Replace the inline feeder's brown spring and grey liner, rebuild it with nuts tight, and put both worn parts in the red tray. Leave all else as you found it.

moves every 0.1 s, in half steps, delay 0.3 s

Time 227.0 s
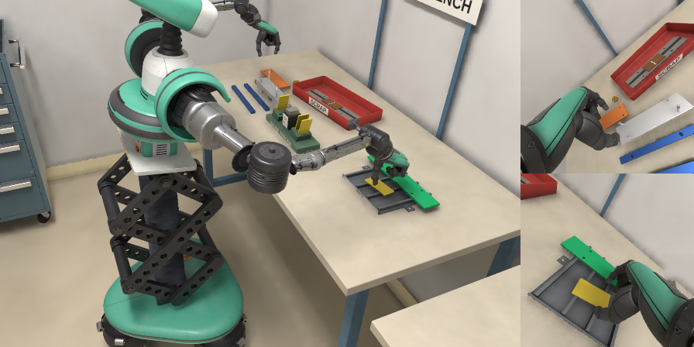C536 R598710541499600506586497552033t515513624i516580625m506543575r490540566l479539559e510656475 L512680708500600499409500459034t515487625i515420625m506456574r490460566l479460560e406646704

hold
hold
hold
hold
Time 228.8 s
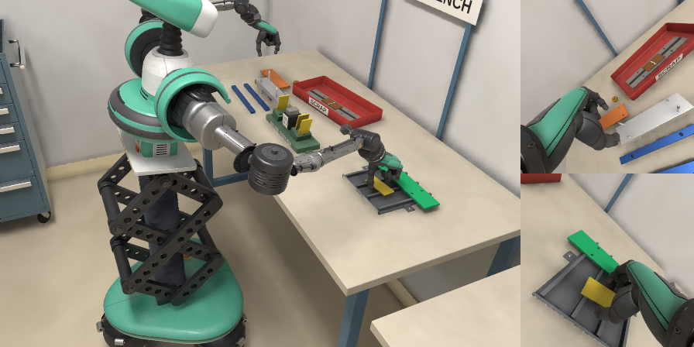C536 R596716544502600502585497552033t515513624i516580625m506543575r490540566l479539559e510658476 L512680708500600499409500459034t515487625i515420625m506456574r490460566l479460560e406646704

R500510500
R500510500
R500510500
R500500500
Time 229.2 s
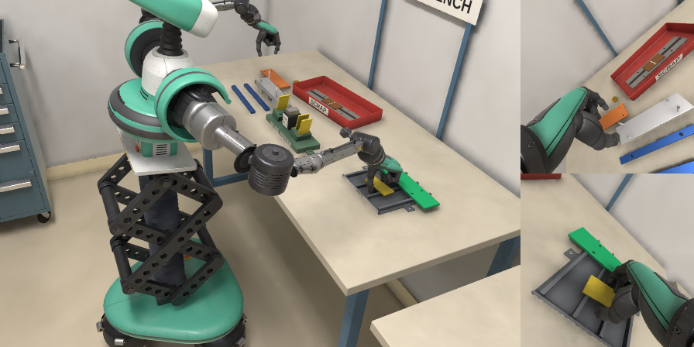C536 R597719544502600501585498552033t515513624i516580625m506543575r490540566l479539559e511658476 L512680708500600499409500459034t515487625i515420625m506456574r490460566l479460560e406646704

hold
hold
R499498498
hold
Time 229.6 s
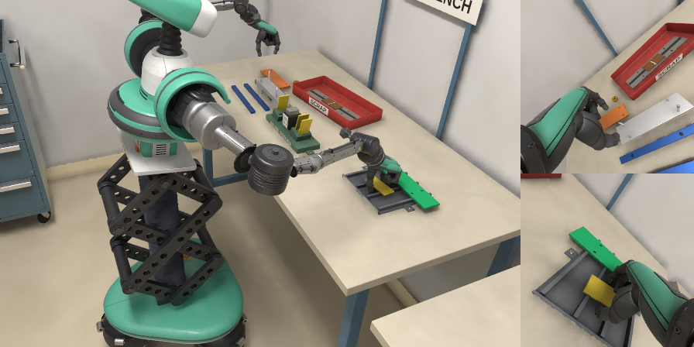C536 R596719544502600501585498552033t515513624i516580625m506543575r490540566l479539559e511659477 L512680708500600499409500459034t515487625i515420625m506456574r490460566l479460560e406646704

hold
R500496500t500502500i500499500
R500492500t500511499i500490499m500500498r500500498l500500499
R500492500t500503500i500498500m500500499r500500499l499500500
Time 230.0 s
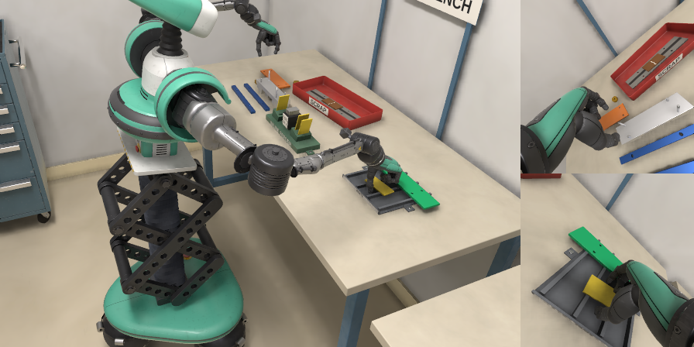C536 R596719544502600501585498552033t515513624i516580625m506543575r490540566l479539559e511659476 L512680708500600499409500459034t515487625i515420625m506456574r490460566l479460560e406646704

Rt500510499i500491499
Rt500497500i500503500m500500501r500500501l500500501
R500498500
Rt500495501i500504501
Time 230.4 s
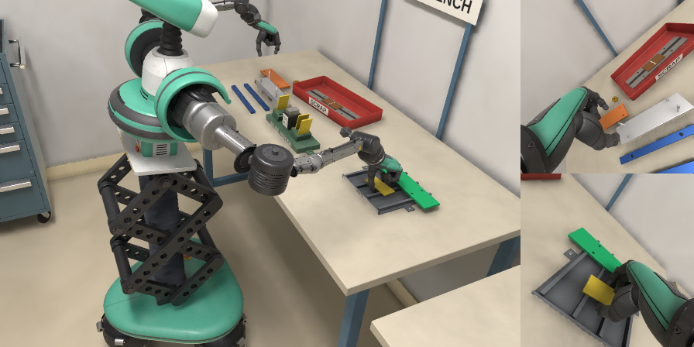C536 R596718544502600501585497552024t515520624i515574625m506543574r490540565l478539559e511658476 L512680708500600499409500459034t515487625i515420625m506456574r490460566l479460560e406646704

hold
Rt500503500i500498500
Rt500507500i500495500
Ri500495500
Rt500505500i500495500
Rt500501500i500498500
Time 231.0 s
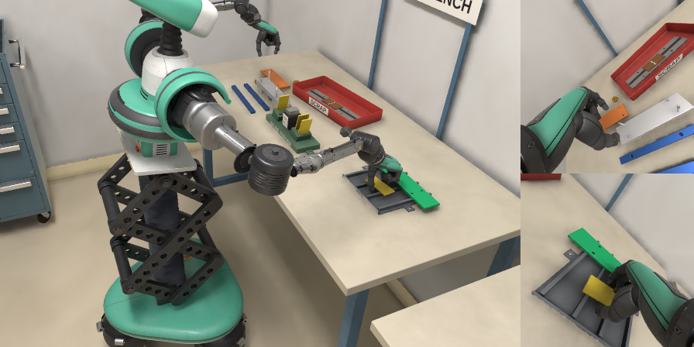C536 R597718544502600501585497552029t515516625i515577626m506543574r490540566l479539560e511658476 L512680708500600499409500459034t515487625i515420625m506456574r490460566l479460560e406646704

Rt500506499i500494499m500500499r500500499l500500499
Rt501511498i501489498m500500497r500500497l501500497
Rt501513497i501487497
Rm500500497r500500497l501501497
Rt501514497i502486497m500500497r500500497l501500497
Rm500500497r500500497
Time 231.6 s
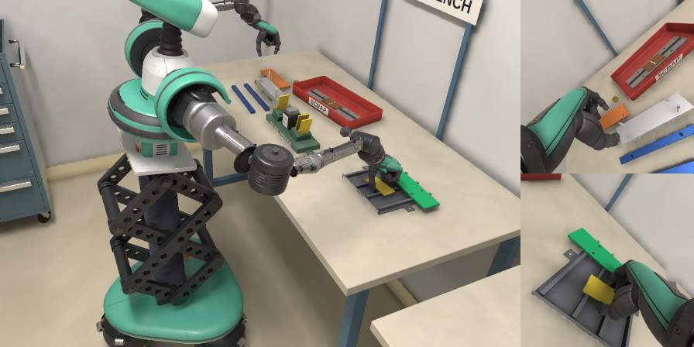C536 R597718544502600501585497552021t515522625i515573626m506543573r490540565l479539559e511658476 L512680708500600499409500459034t515487625i515420625m506456574r490460566l479460560e406646704

Rm500500497r500500497l500500498
hold
Rm500500497r500501497l500500498
R500496500500504500500
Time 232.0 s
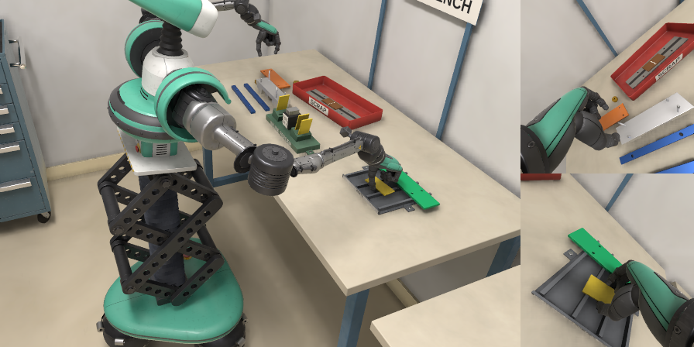C536 R597718544502600501585497552020t515522624i516572625m506544569r490540561l479539555e511658476 L512680708500600499409500459034t515487625i515420625m506456574r490460566l479460560e406646704

R499492498500508500500i501487497m500500497l500501498
R501492497500512500500
R500496496500512500500m500501498r499501499
R501500497500512500500
R501504497500510500500m500501499l500501499
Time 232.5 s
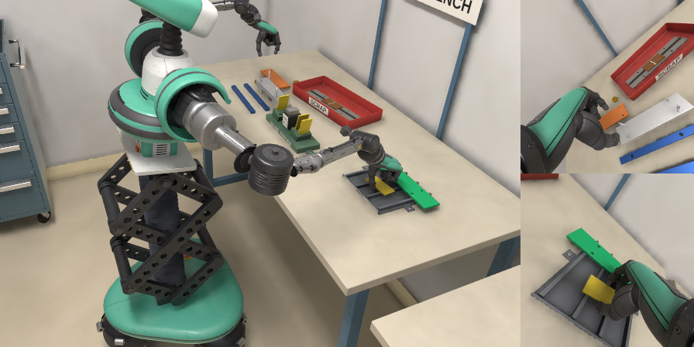C536 R597717544502600501587497550021t515522624i516572625m506544565r491541558l479540552e510658476 L512680708500600499409500459034t515487625i515420625m506456574r490460566l479460560e406646704

R499506498500508500500r500501499
hold
hold
R500500500
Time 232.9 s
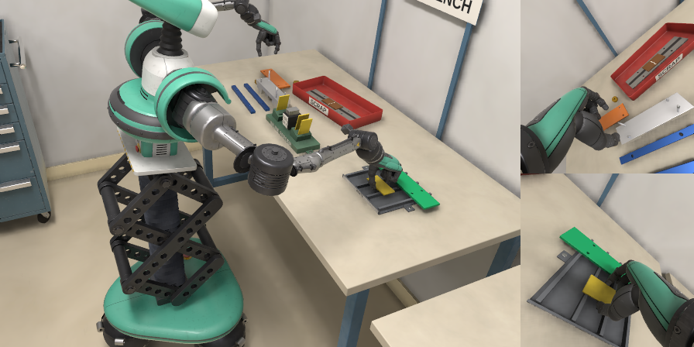C536 R597717543502600501591497542021t515522624i515572625m506545563r490541557l478541552e510658476 L512680708500600499409500459034t515487625i515420625m506456574r490460566l479460560e406646704

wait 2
R500498500t500507499i500493499
Rt500499500i500499500
R500496500i500501500
R500494500t500499500i500502500
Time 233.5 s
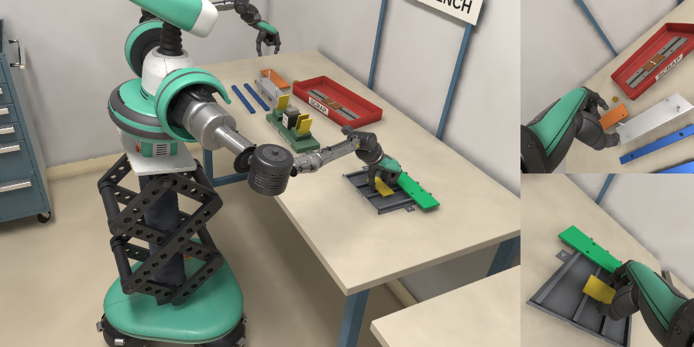C536 R597718543502600501591497541021t515522624i515572625m506545563r490542556l478541551e510658476 L512680708500600499409500459034t515487625i515420625m506456574r490460566l479460560e406646704

R500484500t500499500i500502500
R499474498t500497500i500503500
R500468496503500503500t500493500i500506500m500499504r500500503l500500502
R502472493508500505500i500505500m500498507r500499504l500499503
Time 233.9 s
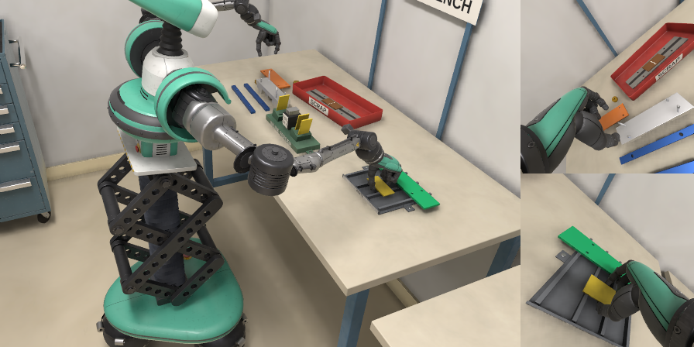C536 R597717543502600501591498541024t515520625i515574625m506545563r490542556l478541551e510658476 L512680708500600499409500459034t515487625i515420625m506456574r490460566l479460560e406646704

R504480488518500508500m500498507r500497505l501498506
R506488483528500511500m500500506r500499506
R509494478533500514500m500501504l500500503
R509494478533498515500m500501503r500501503l500500502
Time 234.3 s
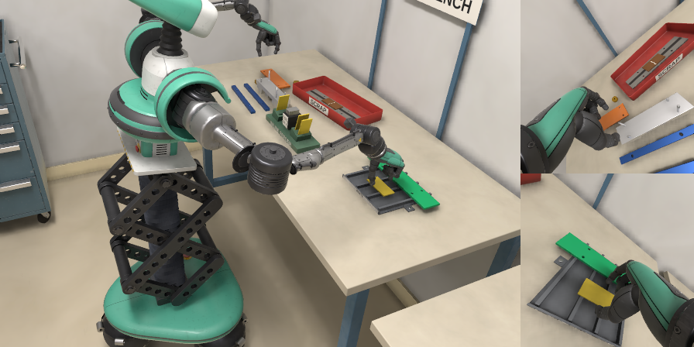C536 R597712542500600505591498541032t515514625i515580625m506543568r490541559l478541553e510657476 L512680708500600499409500459034t515487625i515420625m506456574r490460566l479460560e406646704

R511494477533498515500r500500502l500500502
R509498479535500515500m500500501
R509498479535500515500
R509500479533500515500
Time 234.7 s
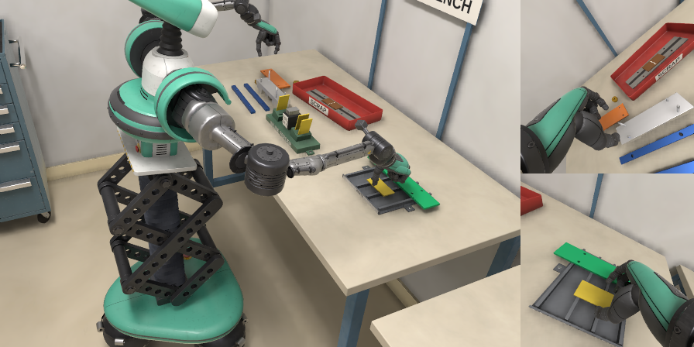C536 R598710539490596527591498541034t515513625i515580625m506544573r490541565l478540558e508657474 L512680708500600499409500459034t515487625i515420625m506456574r490460566l479460560e406646704

R508502480533500514500
R507504485530500512500
R504508488520500508500
R502514495510498505500
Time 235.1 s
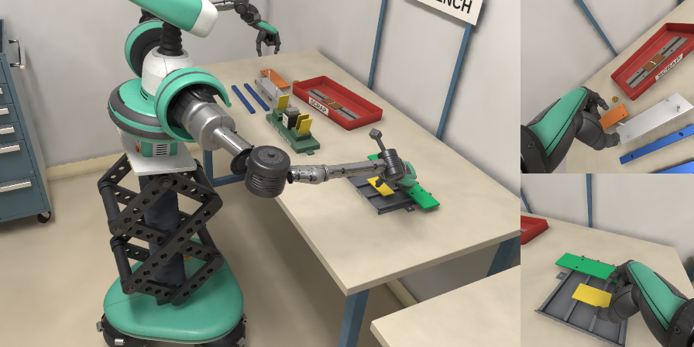C536 R600709535480585549592498540034t515513625i515580625m506544574r490540566l478539559e509659475 L512680708500600499409500459034t515487625i515420625m506456574r490460566l479460560e406646704

R501514497
R500512500501500502500
hold
hold
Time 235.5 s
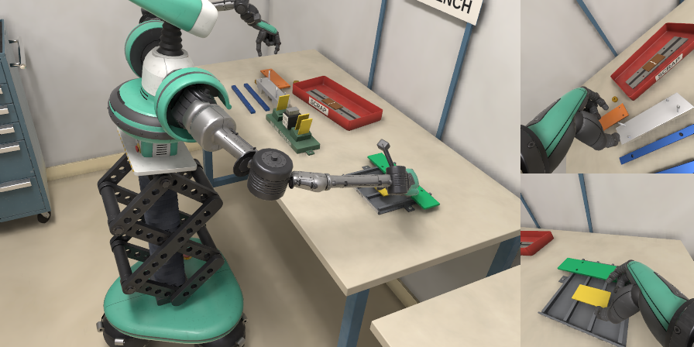C536 R601711534476577559591498540034t515513625i515580625m506544574r490540566l478539559e510662477 L512680708500600499409500459034t515487625i515420625m506456574r490460566l479460560e406646704

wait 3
R500502500
R500506500
R500510500
R502512499501502497500
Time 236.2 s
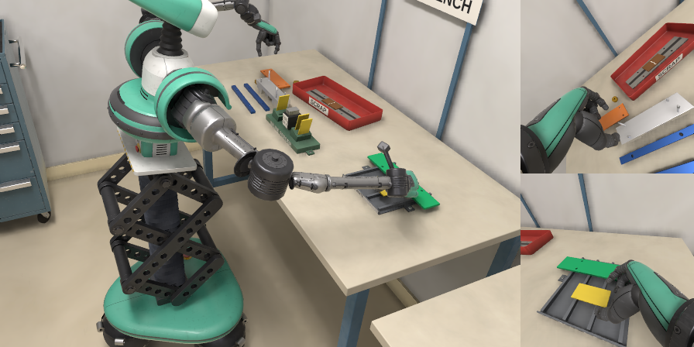C536 R601712534475577559592499540034t515513625i515580625m506544574r490540566l478539559e511663477 L512680708500600499409500459034t515487625i515420625m506456574r490460566l479460560e406646704

R502512499
R501510497
R500510500
R500510500
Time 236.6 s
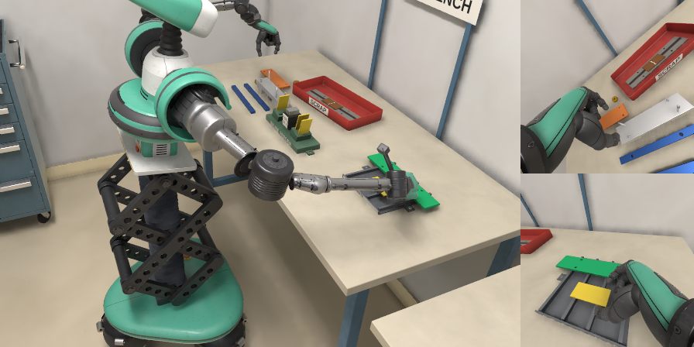C536 R601714534476577560592498540034t515513625i515580625m506544574r490540566l478539559e511663477 L512680708500600499409500459034t515487625i515420625m506456574r490460566l479460560e406646704

R500510500
R500510500
R500510500
R500510500
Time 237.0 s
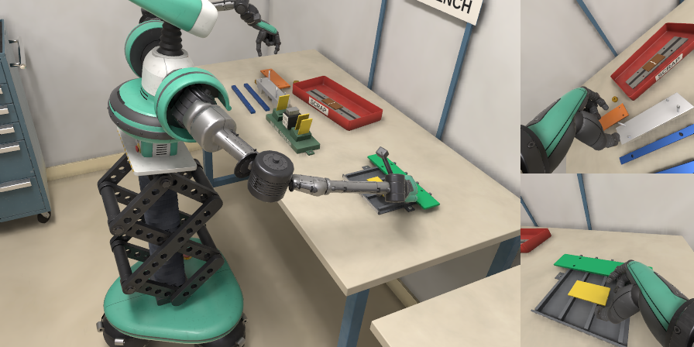C536 R601717534477577560592497539034t515513625i515580625m506544574r490540566l478539559e511664478 L512680708500600499409500459034t515487625i515420625m506456574r490460566l479460560e406646704

R500510500
R498512501
R500500500
hold
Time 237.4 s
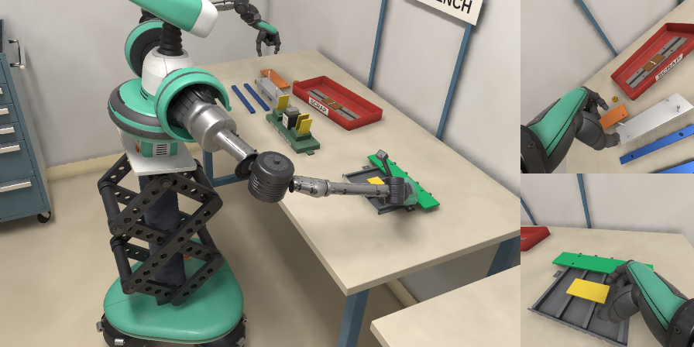C536 R602719533477577560592497539034t515513625i515580625m506544574r490540566l478539559e511665478 L512680708500600499409500459034t515487625i515420625m506456574r490460566l479460560e406646704

Rt498500500
hold
hold
hold
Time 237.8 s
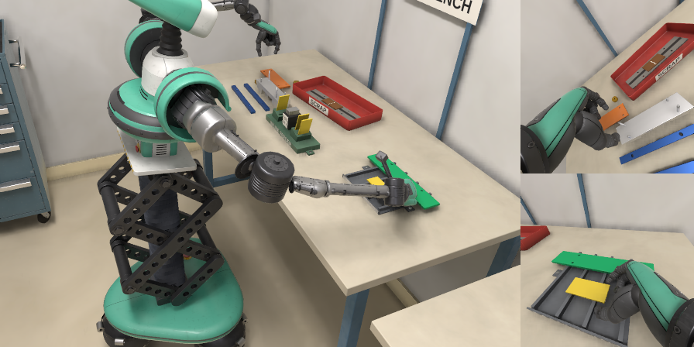C536 R601719534476577560592498539033t516513625i515580625m506544574r490540566l478539559e511666479 L512680708500600499409500459034t515487625i515420625m506456574r490460566l479460560e406646704

R500498500i500499500
R498496501t499502500i500498500
R497492503t500506499i501494499m500500499r500500499
Rt501511499i501489499m500500497r500500497l501500498
Rt501514498i501487498
Rt500497501i499503501m500500502r500500502l500500501
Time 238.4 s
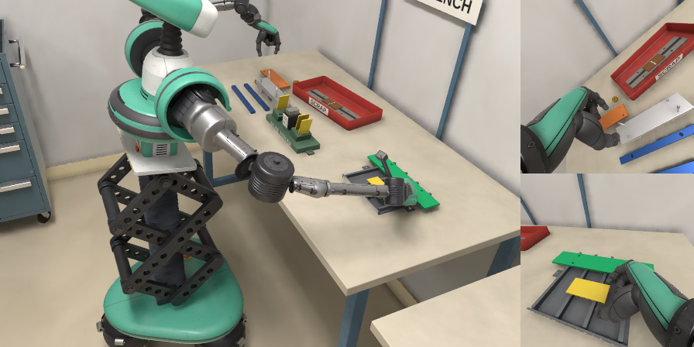C536 R601719534477577560592497539032t515514625i515579625m506544574r490540566l478539559e511665478 L512680708500600499409500459034t515487625i515420625m506456574r490460566l479460560e406646704

Ri499506501m500500503r500500502
Rt500494501i499507501r500500502
Rt500496500i500503500r500500501
Rt500504500i500496500
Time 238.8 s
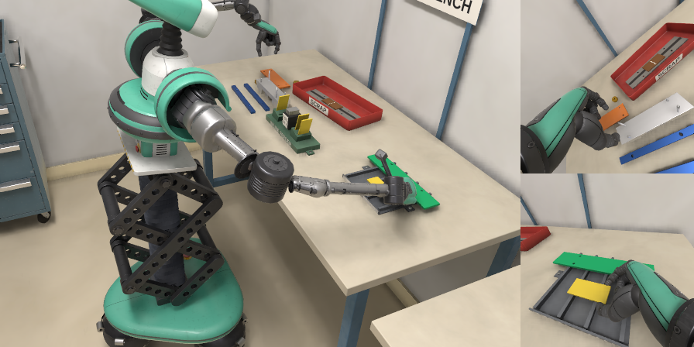C536 R601718534477577560592497539024t515519624i515574625m506543573r490540565l479539558e511665478 L512680708500600499409500459034t515487625i515420625m506456574r490460566l479460560e406646704

Rt500507500i500494500
Ri500494500
Rt501506500i500494500
Rt501503499i500497499
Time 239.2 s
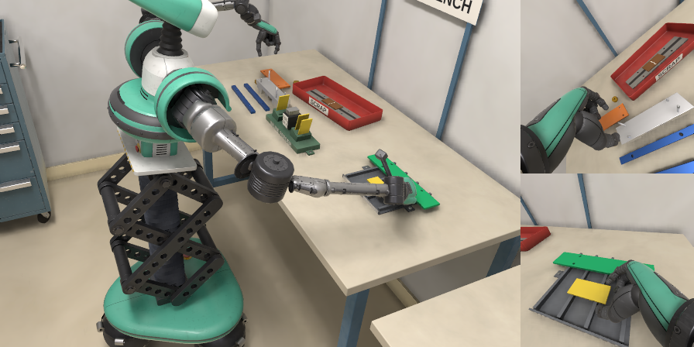C536 R601718534477577560592497539028t514517625i515576626m506544574r490540566l478539560e511665478 L512680708500600499409500459034t515487625i515420625m506456574r490460566l479460560e406646704

Rt501507498i501493498m500500499r500500499l501500499
Rt501512497i501488497m500500497r500500497l501500497
Rt501515497i501486497
Rt501510498i501491498m500500497r500500497
Rt501506499i501494499m500500497r500500497l500500498
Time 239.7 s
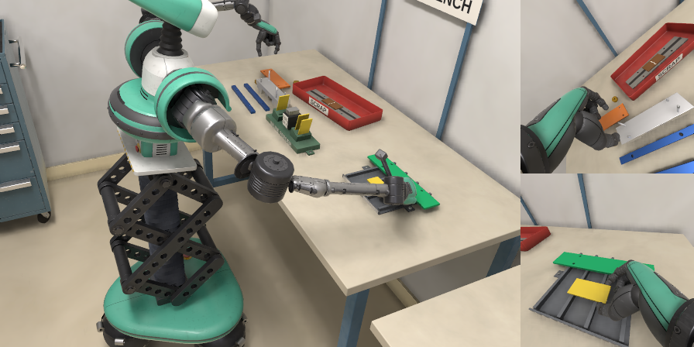C536 R601718534477577560592497539022t515521625i515573625m506544574r490540566l479539559e511665478 L512680708500600499409500459034t515487625i515420625m506456574r490460566l479460560e406646704

Rm500500497l500500498
Rm500500497r500500497l500500498
Rm500500497r500501498l500501498
R500496500
R500484500
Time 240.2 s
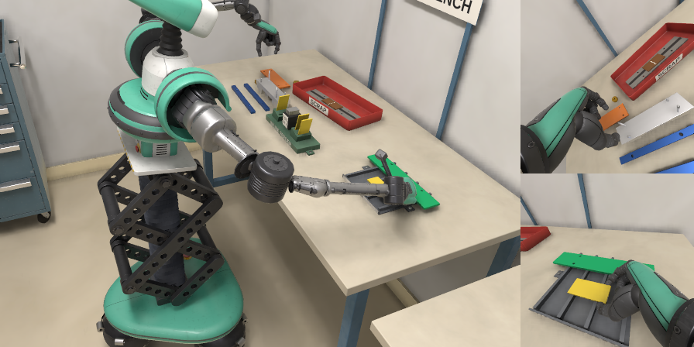C536 R601718534477577560592497539021t515522624i515572625m506544569r490540561l479540555e511665478 L512680708500600499409500459034t515487625i515420625m506456574r490460566l479460560e406646704

R500470500t500507499r499501499
R498456501
R495444504498500501500
R484424521493500498500
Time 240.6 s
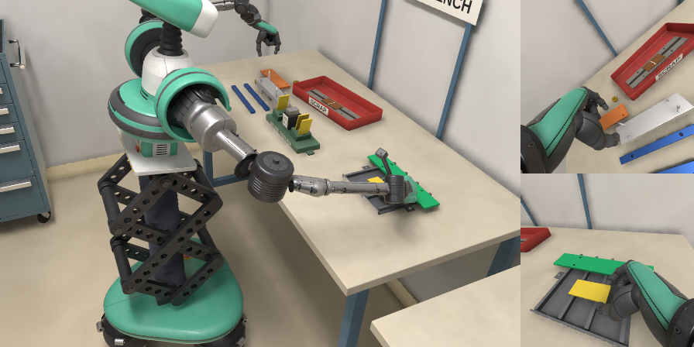C536 R601717534477577560592497539022t515521624i515572625m506544566r490541559l479541554e511665478 L512680708500600499409500459034t515487625i515420625m506456574r490460566l479460560e406646704

R473412538487500494500
R461410555482500492500t501508499i501492499
R450418567478500491500t501509499i501491499m500501498r500501499l500500499
R445428576475500490500t501511498i501490498r500501498l500501498
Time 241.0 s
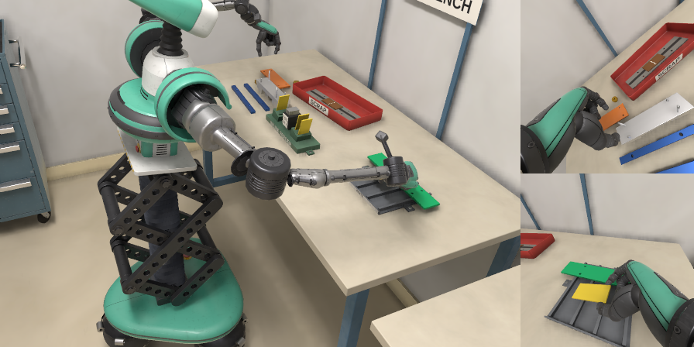C536 R599704537478579557592498539022t514522624i515572625m506544566r490541559l478541553e509660475 L512680708500600499409500459034t515487625i515420625m506456574r490460566l479460560e406646704

R442436581474500488500t501512498i501488498m500501498
R440444586472498489500t501513497i502487497m500500498r500501498
R439448589472498489500t501514497
R438454591472500487500m500500499l500500499e540500534
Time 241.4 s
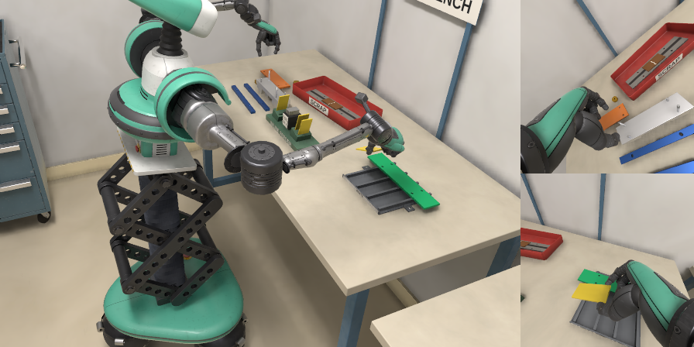C536 R589688550484588544592498540022t514522624i515572625m506545564r490542557l478541552e505654471 L512680708500600499409500459034t515487625i515420625m506456574r490460566l479460560e406646704

R438458591470502488500e551498547
R436462592470500488500
R435468594470500488500
R433474597470500488500
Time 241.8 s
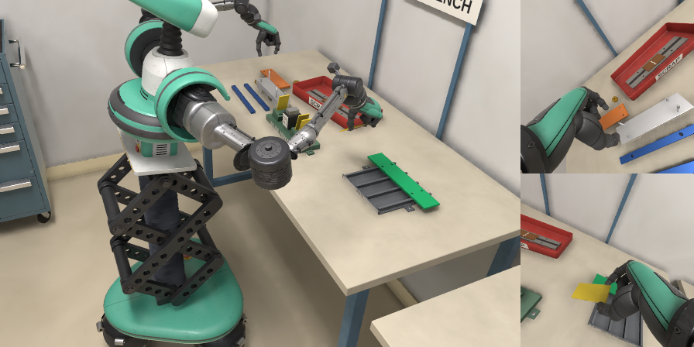C536 R577678568492597525591497541021t514522624i515572625m506545563r490543556l478542551e510653476 L512680708500600499409500459034t515487625i515420625m506456574r490460566l479460560e406646704

R433476597470500488500
R433480597470500488500e558474623
R431486598470500488500e546466632
R431492598470500488500e533454635
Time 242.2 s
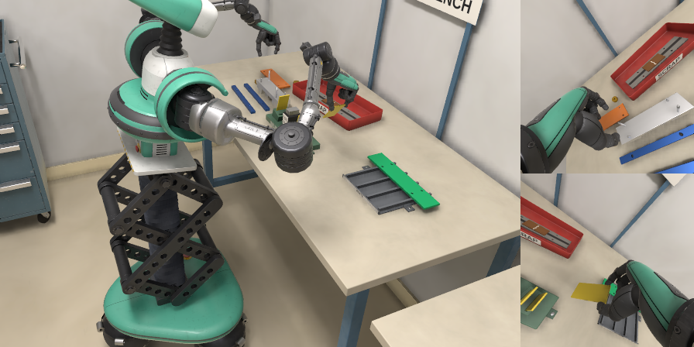C536 R564672586501600504591497541021t514522624i515572625m506545563r490543556l478542551e524653492 L512680708500600500409500459034t515487625i515420625m506456574r490460566l479460560e406646704

R430496600470500488500t502512498i501489498e516430635
R430504600470498488500t502510498i501490498e497414636
R432512600470498488500t502509499i501492499e478412636
R433526597472500489500t501508499i501493499e462424635
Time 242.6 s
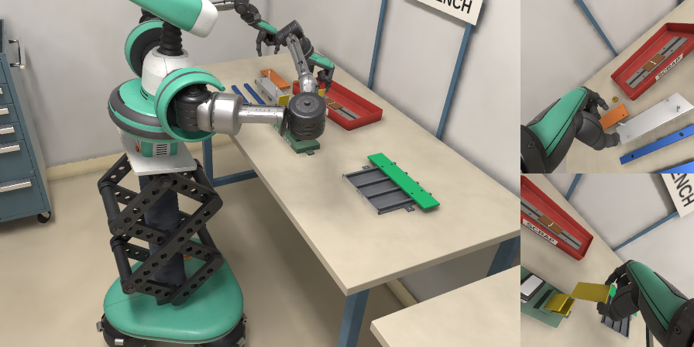C536 R550669606511598482591498541021t514522624i515572625m506545563r490543556l478542551e534646518 L512680708500600500409500459034t515487625i515420625m506456574r490460566l479460560e406646704

R438538591477500489500t500509498i500492498e455458632
R448556579482500492500t500510498i500490498e460502613
R460572564487498494500t500512498i501488498e467526591
R477568541492498496500t501513497i502487497
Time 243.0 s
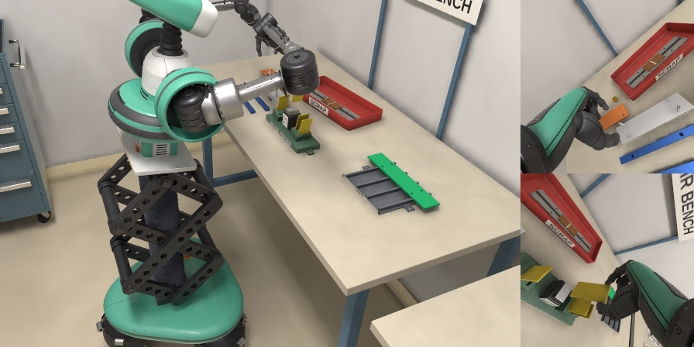C536 R537673625519590462591499542022t515522625i516572625m506545563r490543556l478542551e530629547 L512680708500600499409500459034t515487625i515420625m506456574r490460566l479460560e406646704

R489550521t501514497
R495534508
R497520503t500510498i501491499e502520506
Rt500506499i501494500m500500501l501500501e504518500
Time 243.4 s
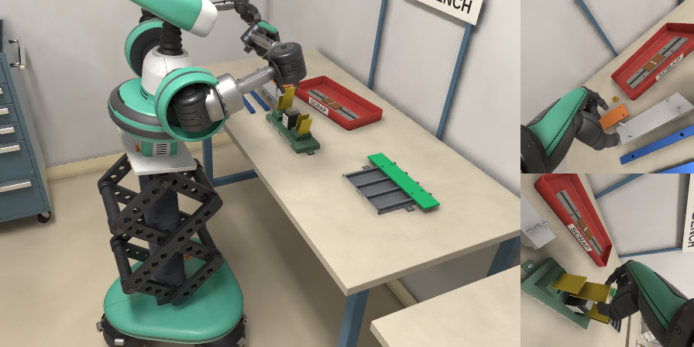C536 R530685636523586454591499542021t515522624i515572625m506545563r490543556l478542551e523631566 L512680708500600499409500459034t515487625i515420625m506456574r490460566l479460560e406645704

Rm500500502r500500501
Ri501493499r500499502l501499502
Rm500500502
hold
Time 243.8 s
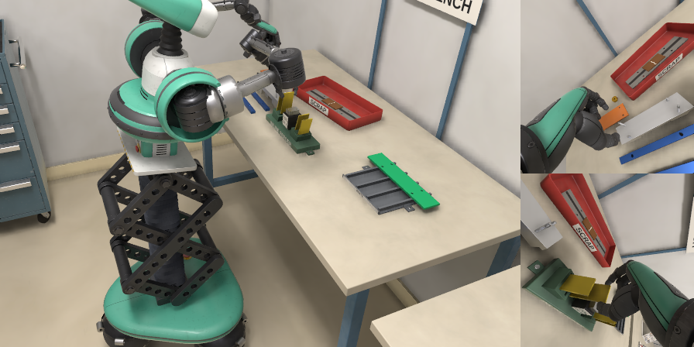C536 R529689637523586454591498543022t515522624i515573626m506545563r490543556l478542551e523636568 L512680708500600499409500459034t515487625i515420625m506456574r490460566l479460560e406646704

hold
R499500498504502500500e500492496
R499498496507502502500e503488490
R499496496510502503500e504486488
R499498496510502503500e505488485
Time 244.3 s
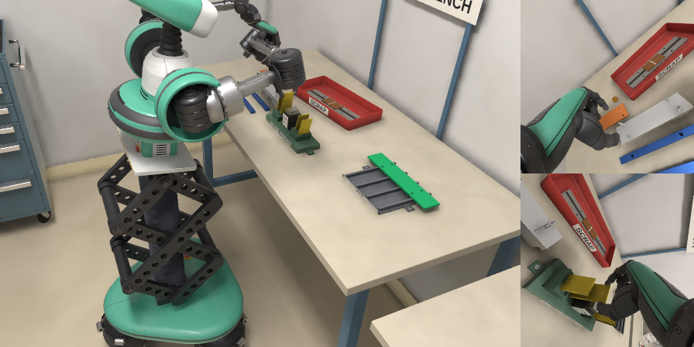C536 R529689637523586454590498543022t514522624i515572626m506545566r490542558l478541553e523636568 L512680708500600499409500459034t515487625i515420625m506456574r490460566l479460560e406646704

R500496496510502503500
R499498496510500503500
R499500496507500502500
hold
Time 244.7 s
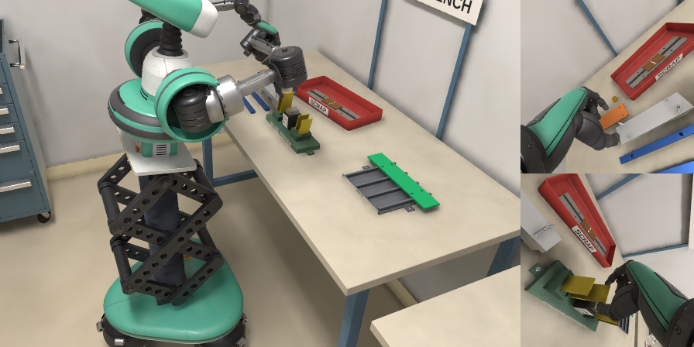C536 R529689636521589459591497541022t514522624i515572626m506545566r490542558l478541553e524633565 L512680708500600499409500459034t515487625i515420625m506456574r490460566l479460560e406646704

R499498498501500502500
hold
hold
hold
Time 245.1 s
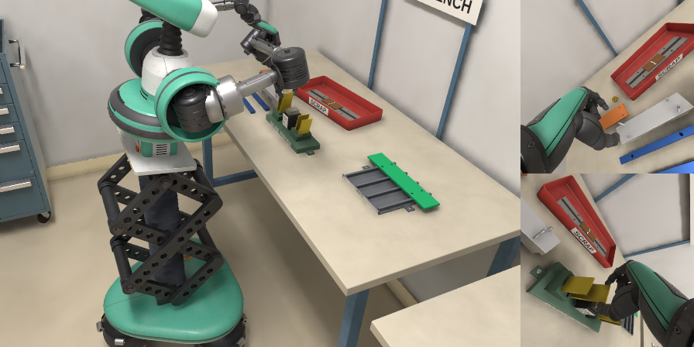C536 R529689636520591464591496541022t514522624i515572626m506545566r490542558l478541553e525633563 L512680708500600499409500459034t515487625i515420625m506456574r490460566l479460560e406646704

hold
R500500500502500499500
hold
R502502499503500501500
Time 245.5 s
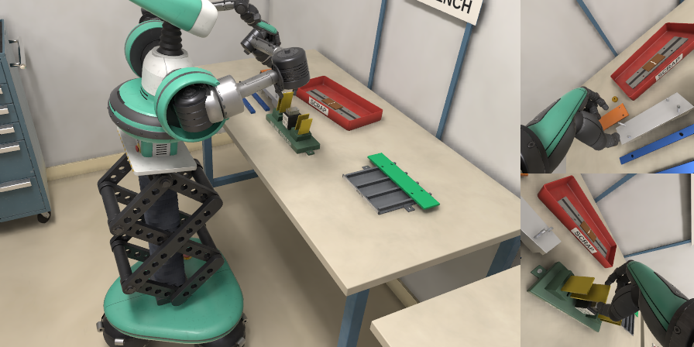C536 R529689636519591464591497541022t514522624i515572626m506545566r490542558l478541553e525633563 L512680708500600499409500459034t515487625i515420625m506456574r490460566l479460560e406646704

R502502499503500501500
hold
R500502500502500499500
R500504500503500501500
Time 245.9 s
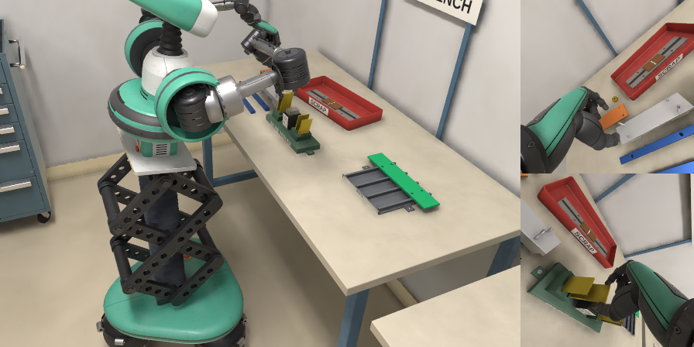C536 R529689636519592465591497541022t514522624i515572626m506545566r490542558l478541553e525633562 L512680708500600499409500459034t515487625i515420625m506456574r490460566l479460560e406646704

R498506501
R499506503
R499508503
R499508503
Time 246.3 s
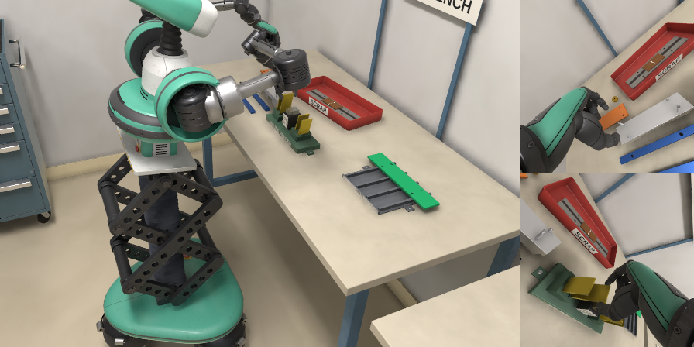C536 R529690636518592466591497541022t514522624i515572626m506545566r490542558l478541553e526634562 L512680708500600499409500459034t515487625i515420625m506456574r490460566l479460560e406646704

R498508501
R498508501
R499508503
R499508503
